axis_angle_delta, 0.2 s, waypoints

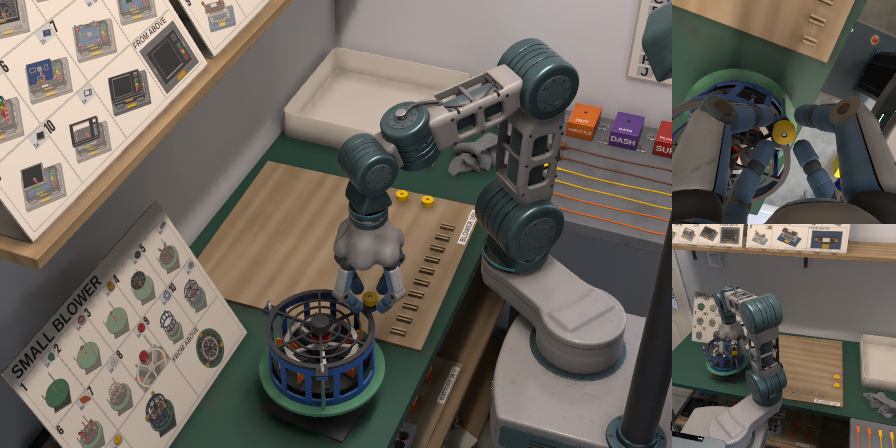R 387 104 1040, -1 0 -100, -90 44 1, 37, tips 0 -28 157, 28 0 158, 0 28 158, -28 0 157. Base. Camera -26 1258 2218, 29 -71 -64, -93 -36 -2

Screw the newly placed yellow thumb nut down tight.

position: 0.0 0.0 0.0; rotation: 0.02 0.00 1.00 26.0; gripper: 2.8; thumb: 0.0 0.4 0.0; index: -0.6 0.0 0.0; middle: 0.0 -0.5 0.0; ring: 0.5 0.0 0.0
base: 0.0 0.0 0.0
